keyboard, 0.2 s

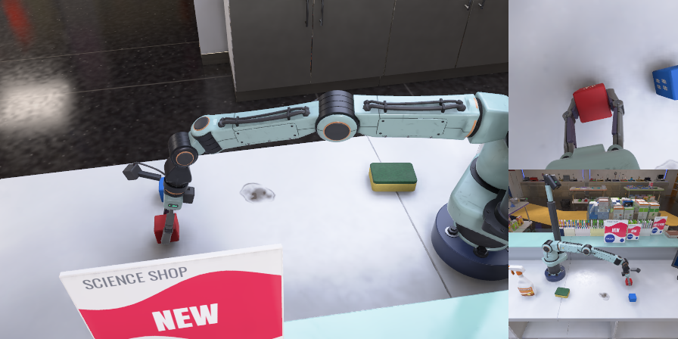R -211 682 611, -31 95 -4, -13 0 99, 43. Camera 721, -3 66 75, 100 5 0

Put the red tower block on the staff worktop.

> f9 x10
